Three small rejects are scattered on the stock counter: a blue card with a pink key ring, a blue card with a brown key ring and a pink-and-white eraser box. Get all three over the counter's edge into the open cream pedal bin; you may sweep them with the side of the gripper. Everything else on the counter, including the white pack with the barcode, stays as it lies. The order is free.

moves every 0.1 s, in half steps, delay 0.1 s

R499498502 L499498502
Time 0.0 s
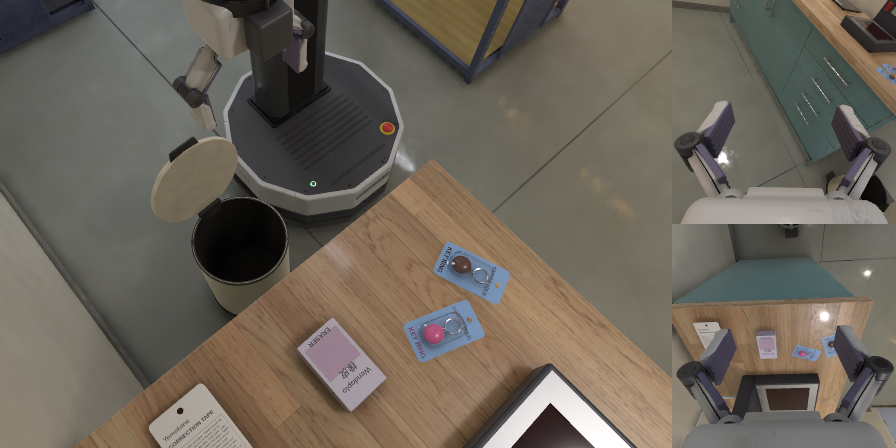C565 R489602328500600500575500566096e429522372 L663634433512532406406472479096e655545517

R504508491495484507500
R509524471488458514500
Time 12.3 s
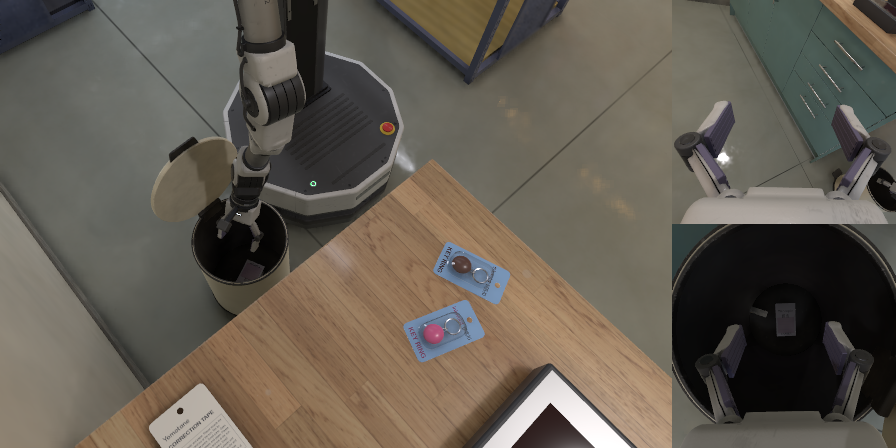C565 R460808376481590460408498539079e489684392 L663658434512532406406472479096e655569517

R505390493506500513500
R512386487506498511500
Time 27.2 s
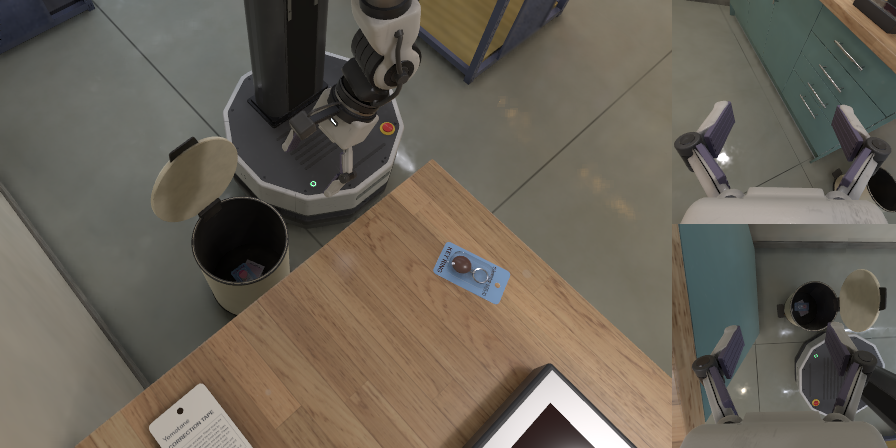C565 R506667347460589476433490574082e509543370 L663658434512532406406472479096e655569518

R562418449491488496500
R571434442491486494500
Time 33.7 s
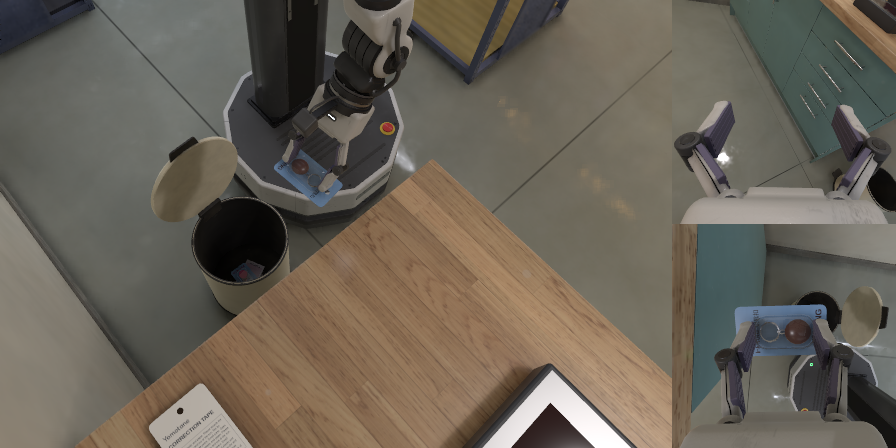C565 R503672348463588470424490564057e510547367 L664658433512532406406472479096e655569517

R464602524506502502500
R466602521506502502500
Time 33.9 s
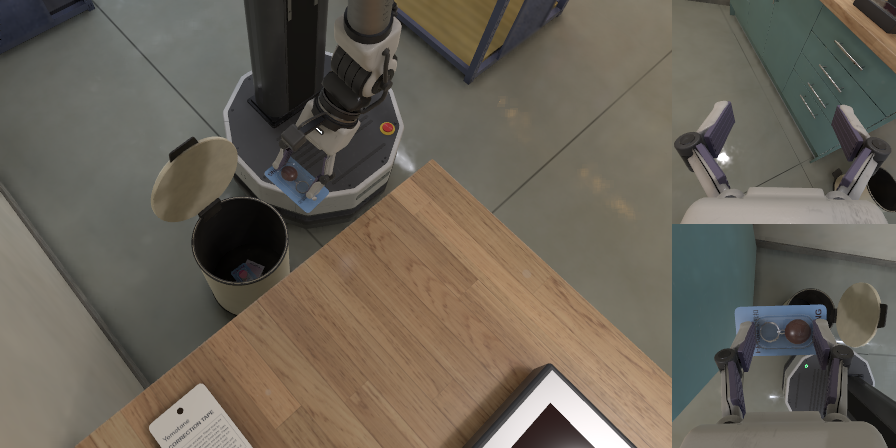C565 R499683351461588473425487565057e512557361 L664658433512532406406472479096e655569518

R466602519
R466602519504502502500
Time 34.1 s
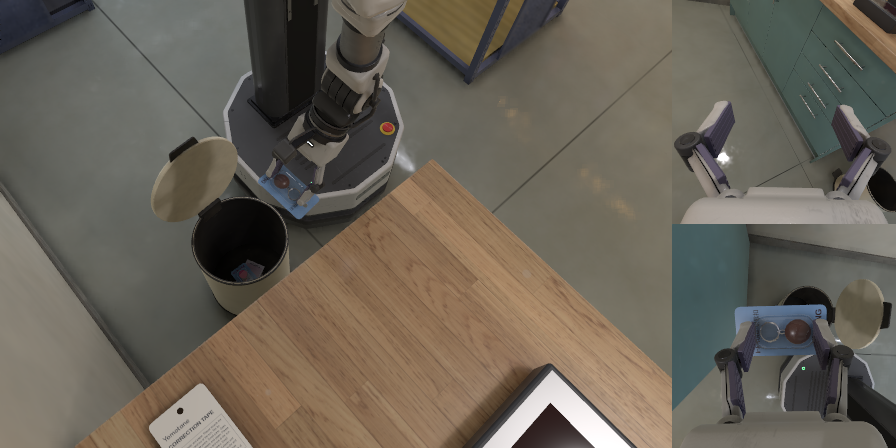C565 R495694353459588475426484565057e514569356 L663658433512532406406472479096e655569518

R466600519
R464600520502500501500
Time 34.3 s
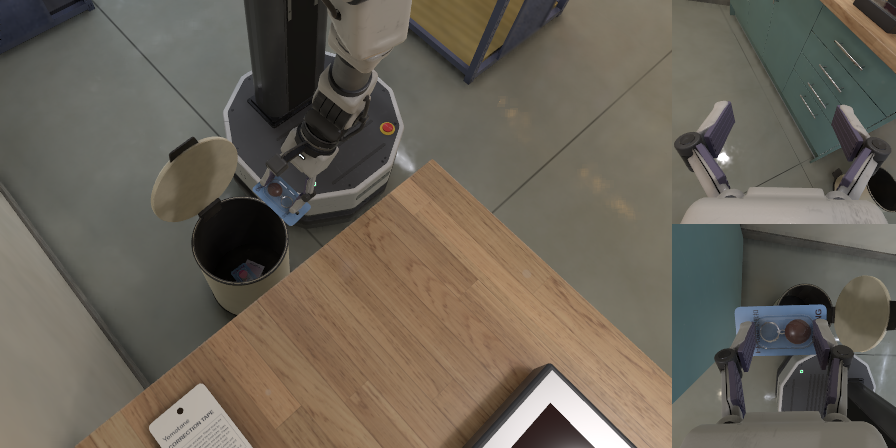C565 R492705355458588476427483566057e516580353 L663658433512532406406472479096e655569518

R463598522
R461600523499498502500
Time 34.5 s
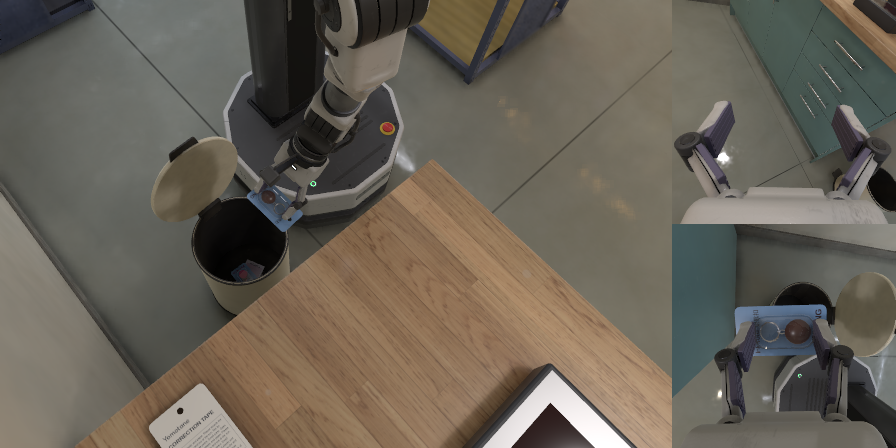C565 R488716357458588477427482566057e517592352 L663658433512532406406472479096e655569518

R459598522
R458598524499498502500
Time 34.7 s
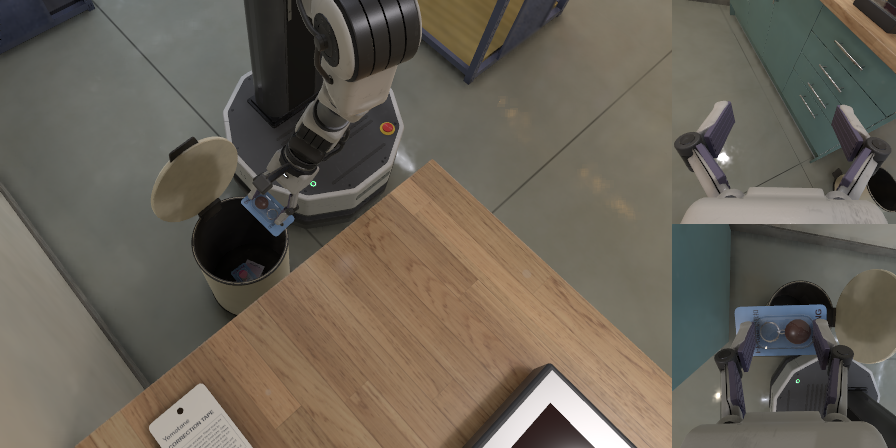C565 R484727359457587477427481565057e517605352 L663658433512532406406472479096e655569518

R457596526
R456596528498496499500
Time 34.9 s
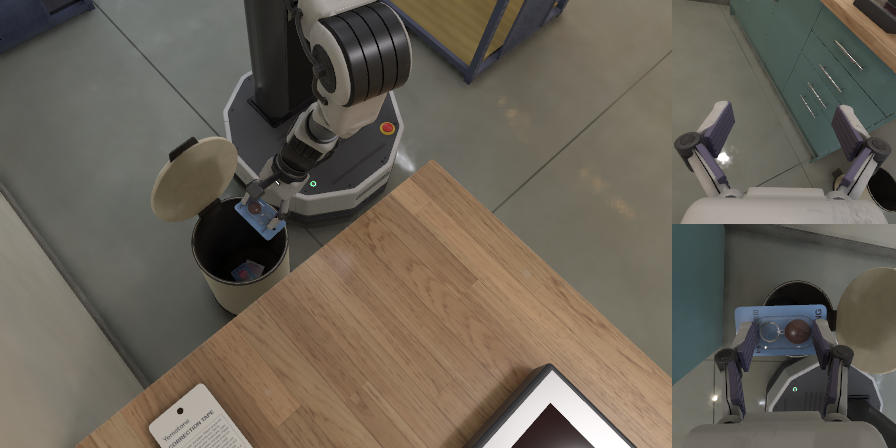C565 R480738362456587476427480565057e517617353 L663658433512532406406472479096e655569518

R456594528
R456594530498496499500
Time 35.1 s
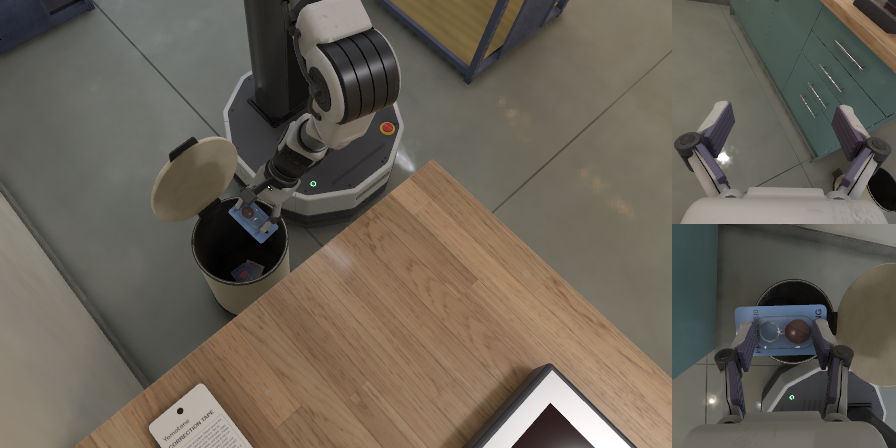C565 R475748364456586476426480564057e515628355 L663658433512532406406472479096e655569518

R456594528498494499500
R456596528497494497500
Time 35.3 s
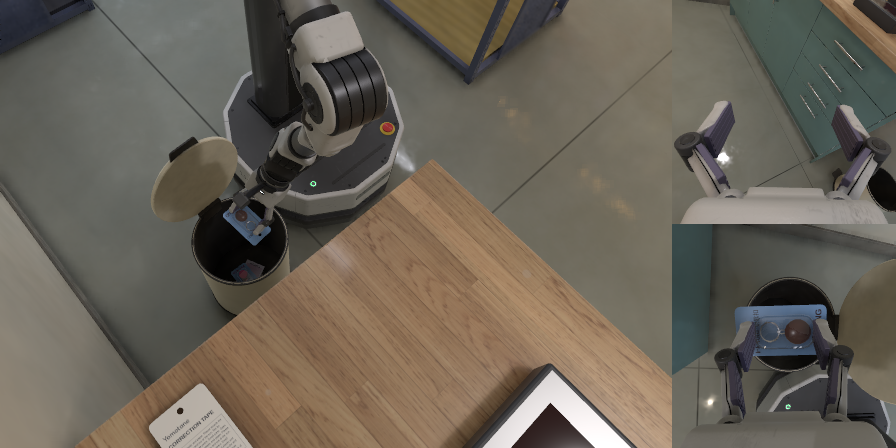C565 R471759367456586475425481564057e513639359 L663658433512532406406472479096e655569518

R462596525498494495500
R467600523496492494500
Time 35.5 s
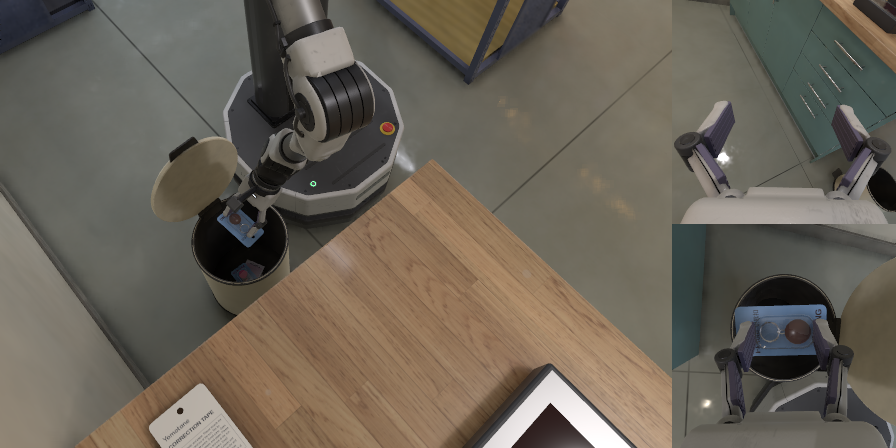C565 R466769370457586473424482562057e510650363 L663658433512532406406472479096e655569518

R473602519495492491500
R481604514496492488500
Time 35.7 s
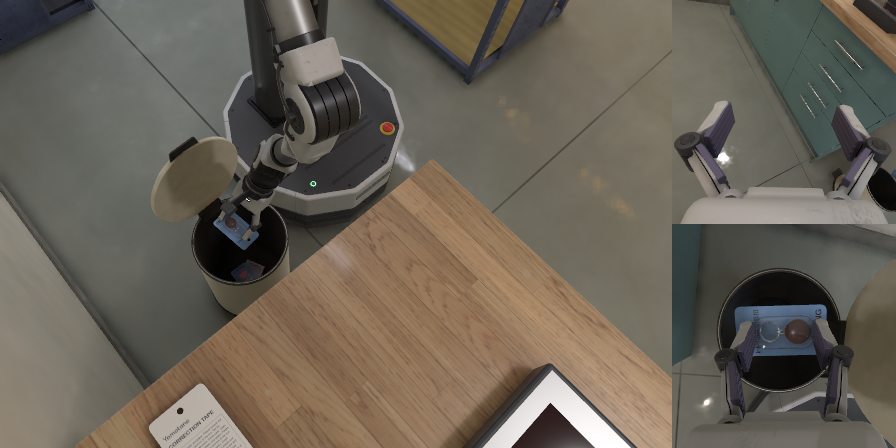C565 R462780373459586471422483560057e506660370 L663658433512532406406472479096e655569517

R488604508495492485500
R496600505493492484500
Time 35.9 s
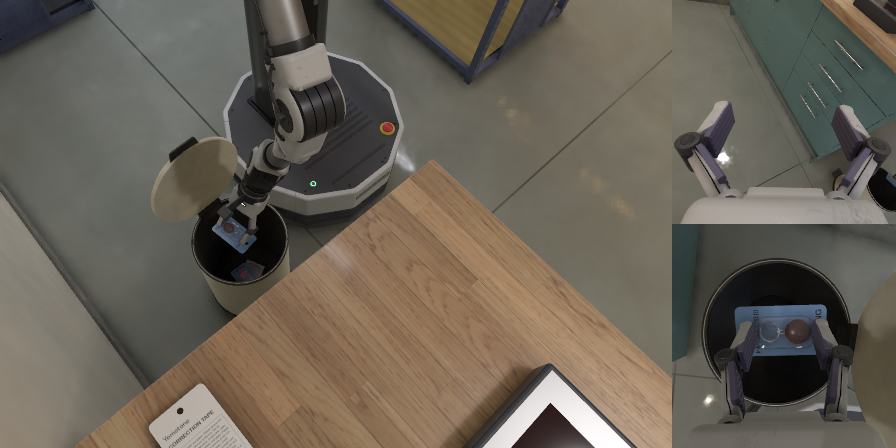C565 R460791374463587468420487559057e501670377 L663658434512532406406472479096e655569517

R499586502496492483500
R502568501496492483500
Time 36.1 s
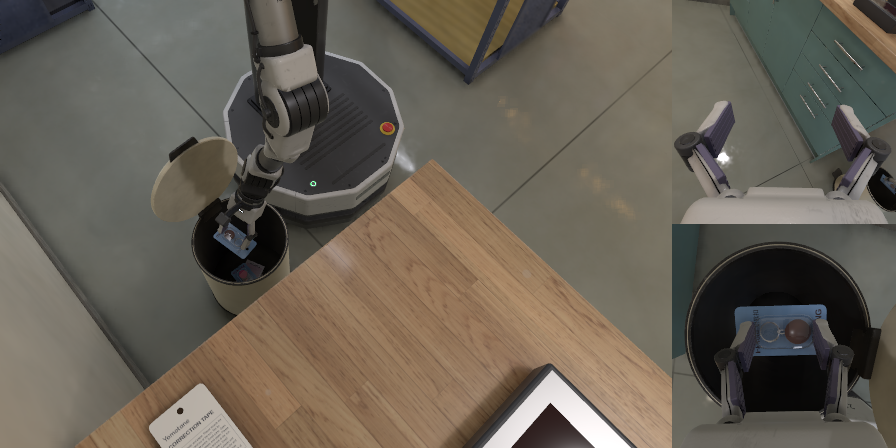C565 R459802375468588466418492557057e495679386 L663658433512532406406472479096e655569517

R503542499496494488521
R502518501
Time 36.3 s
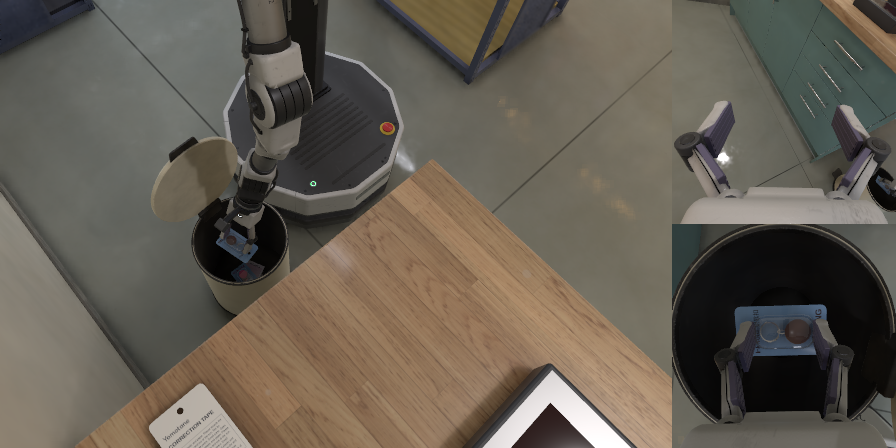C565 R459810375474589464416498554057e488684394 L663658434512532406406472479096e655569517

hold
hold
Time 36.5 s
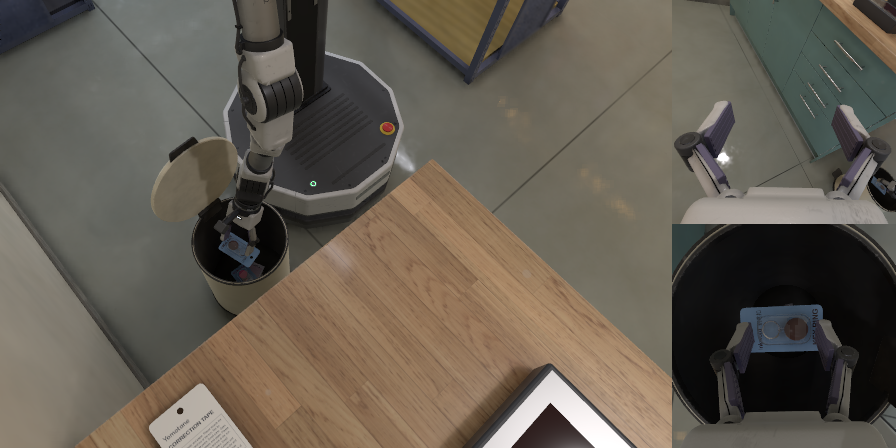C565 R460812375476590463415500553072e486686397 L663658434512532406406472479096e655569517

hold
hold
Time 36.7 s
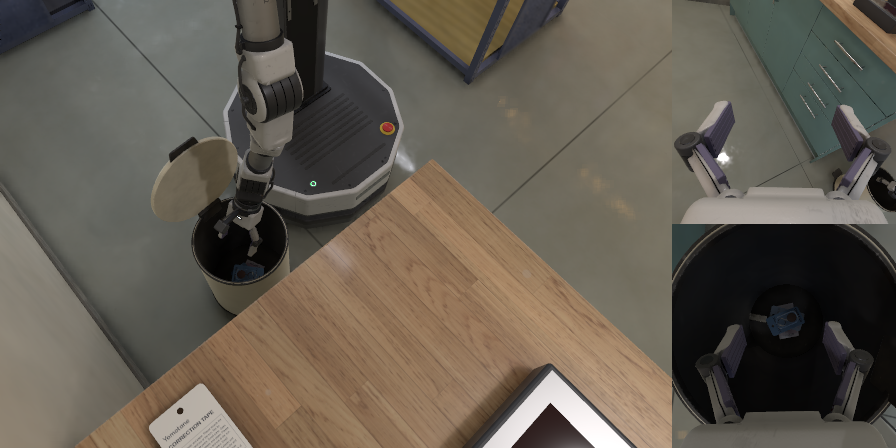C565 R460812375477590463415500553078e486686397 L664658433512532406406472479096e655569517

hold
hold
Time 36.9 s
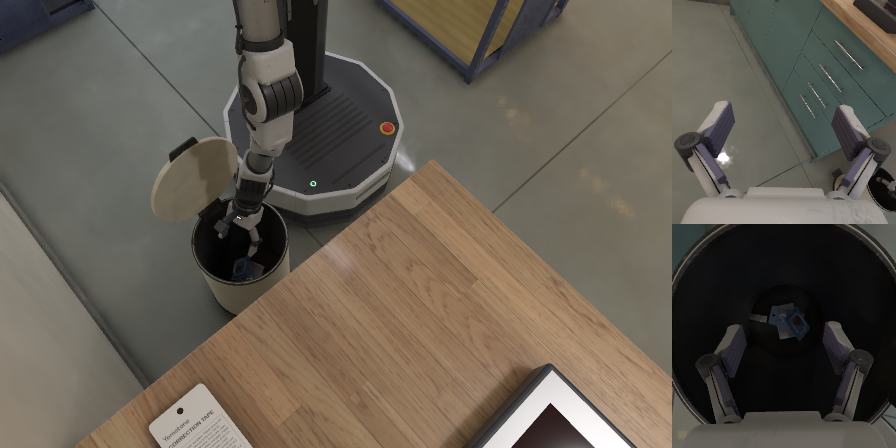C565 R460812375477590463415500553078e486686397 L663658433512532406406472479096e655569517

hold
hold
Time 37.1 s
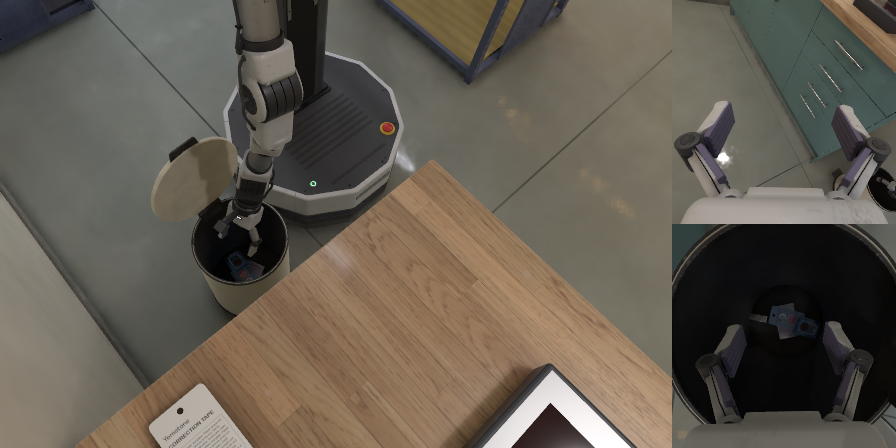C565 R460812375477590463415500553078e486686397 L663658433512532406406472479096e655569517

R500500500
hold
R500500500
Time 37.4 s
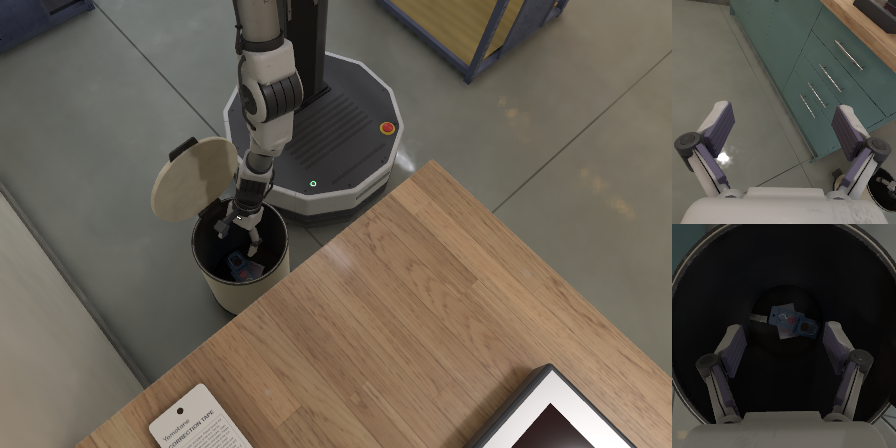C565 R460812375477590463415500553078e486686397 L663658433512532406406472479096e655569517

hold
hold
R498462499502502505500
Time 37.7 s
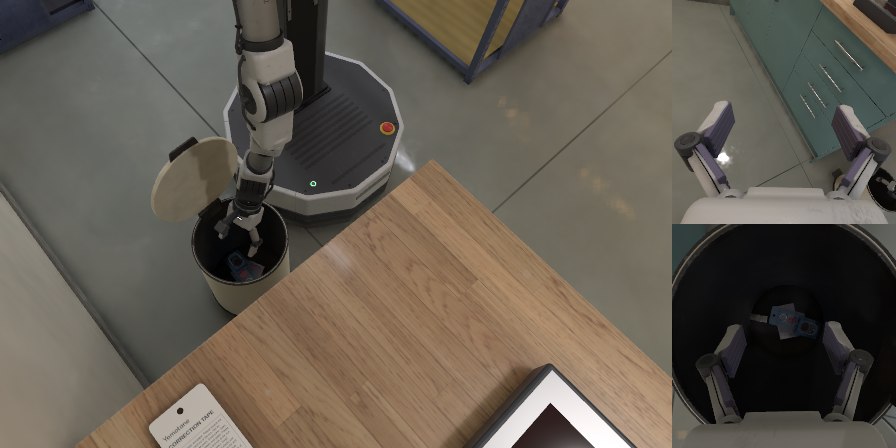C565 R460813375477590463415500553078e486687397 L663658433512532406406472479096e655569517

R499424497504504510500
R507400492503502510500
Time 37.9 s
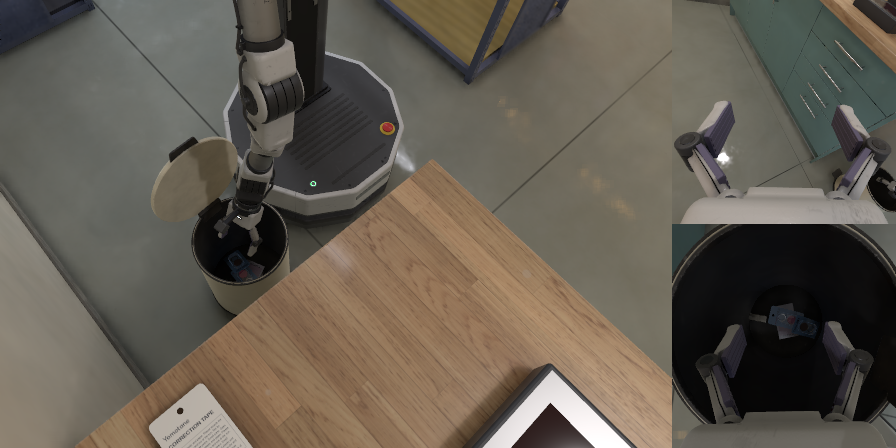C565 R460810375475590463416499554078e488684394 L663658434512532406406472479096e655569517

R512398487
R521400476500500500500
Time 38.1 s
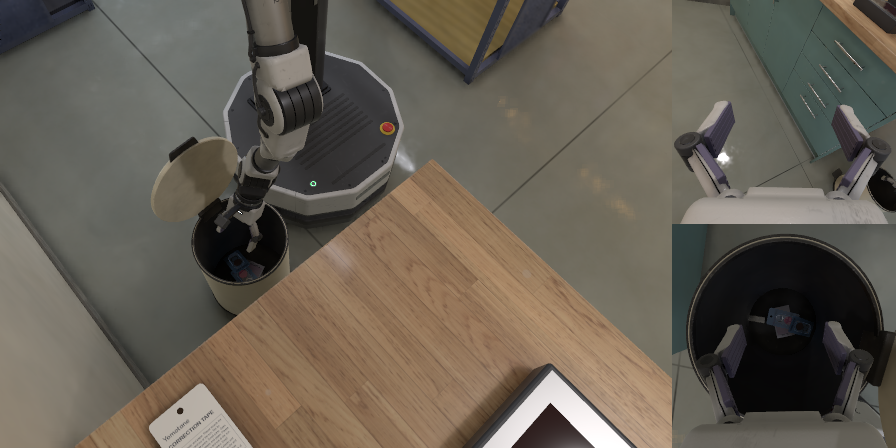C565 R461800374472589464416495554078e496676383 L664658433512532406406472479096e655569517

R528404468500500496500
R531414465499500493500
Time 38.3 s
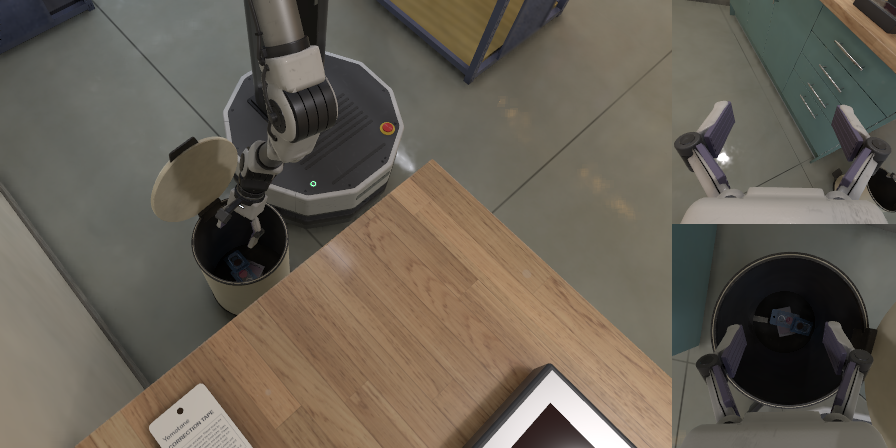C565 R463789372472589464416495554078e501668374 L664658433512532406406472479096e655569517

R531428467497498492500
R517458479
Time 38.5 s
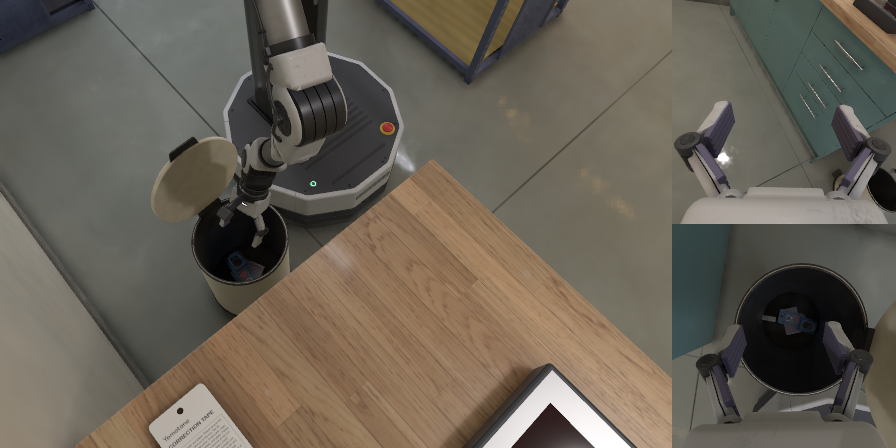C565 R466780368475590464416498554078e503659367 L663658433512532406406472479096e655569517

R506486491
hold
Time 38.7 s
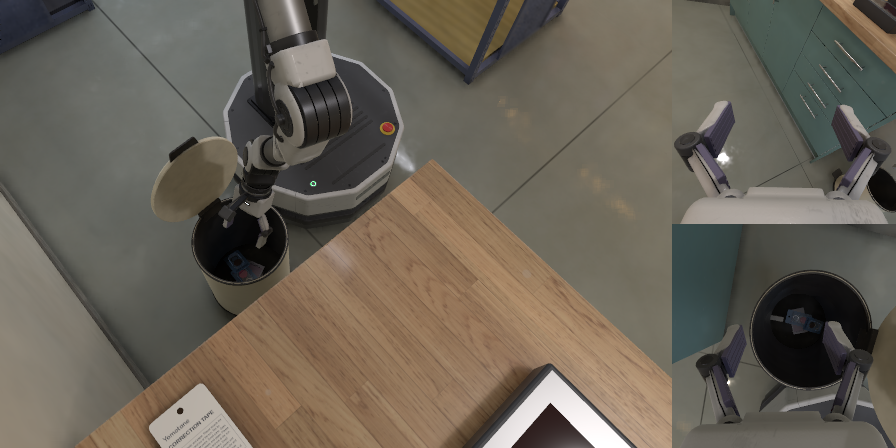C565 R469775366477590463415500553078e504654364 L664658433512532406406472479096e655569517

R500498500
hold
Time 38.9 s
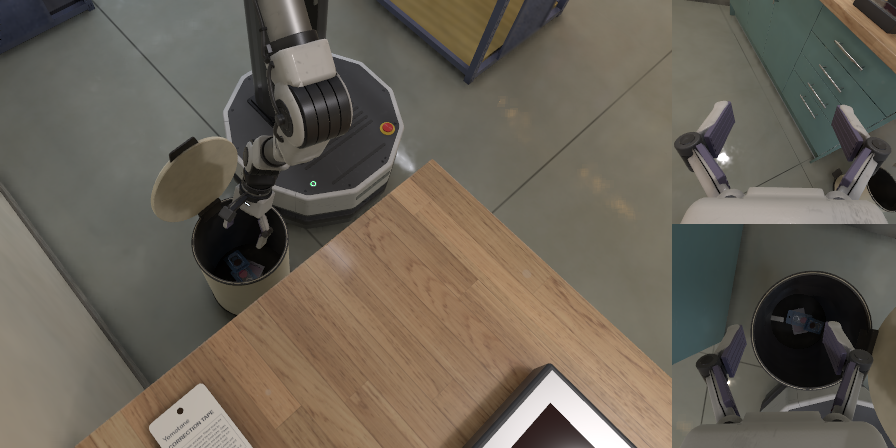C565 R469774365477590463415500553078e504654363 L663658433512532406406472479096e655569517

hold
hold
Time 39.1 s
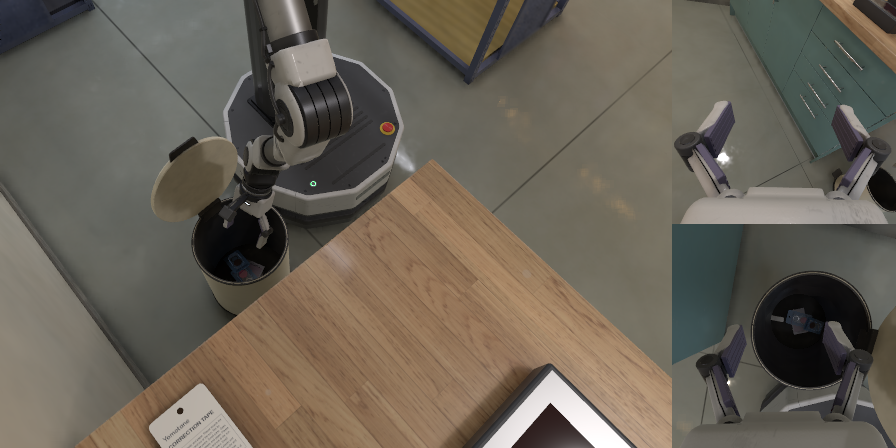C565 R469774365477590463415500553078e504654363 L663658433512532406406472479096e655569517

hold
hold
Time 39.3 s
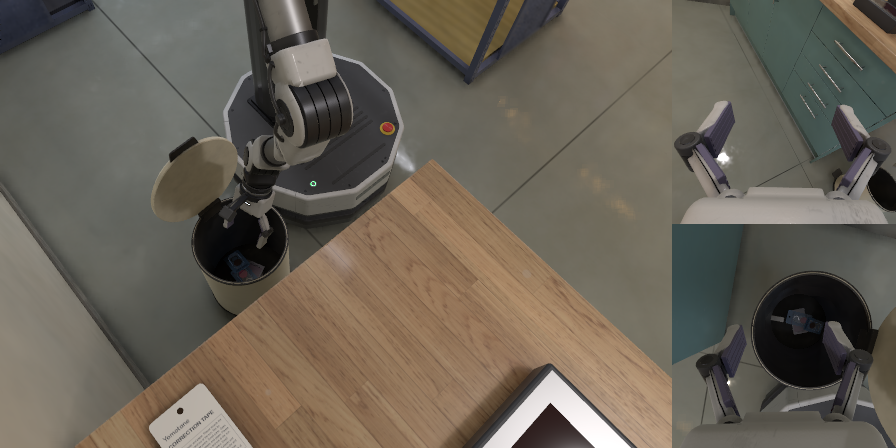C565 R469774365476590463415500553078e504654363 L663658433512532406406472479096e655569517

hold
hold
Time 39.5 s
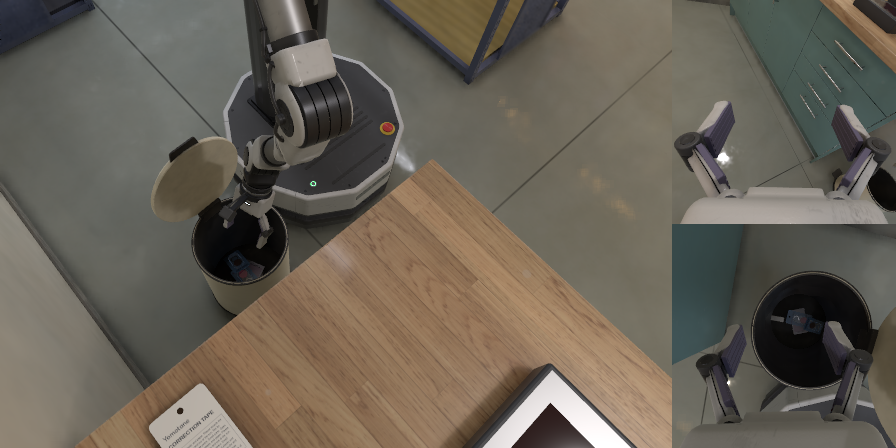C565 R469774365477590463415500553078e504654363 L663658433512532406406472479096e655569517

hold
hold
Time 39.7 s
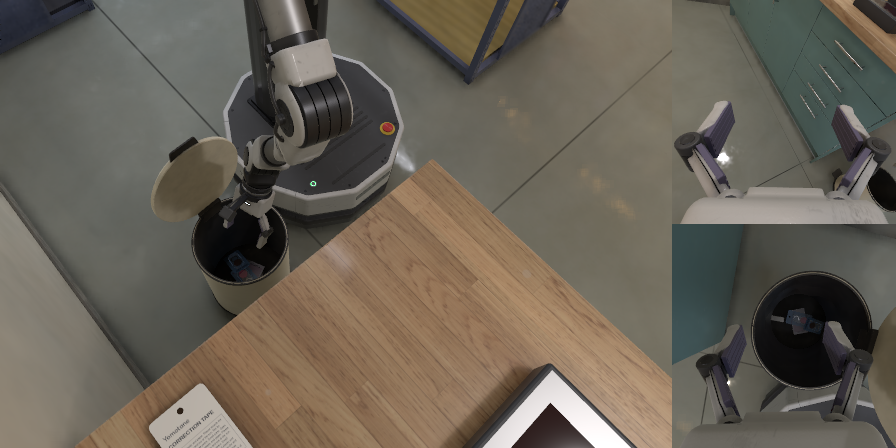C565 R469774365477590463415500553078e504654363 L663658433512532406406472479096e655569517

done
